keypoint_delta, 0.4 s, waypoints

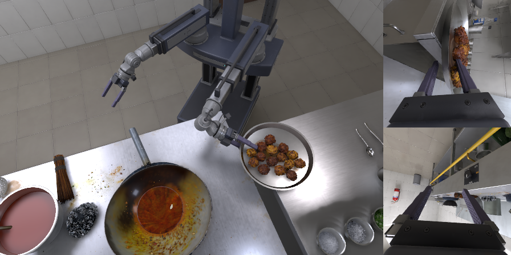R -468 1052 760, -60 57 -56, 68 0 -73, 80. L 214 1004 451, 86 37 -34, 34 -93 -15, 45. Camera 1903, -4 87 49, 100 4 0

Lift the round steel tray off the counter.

R500500500 L501500500484542507514460494
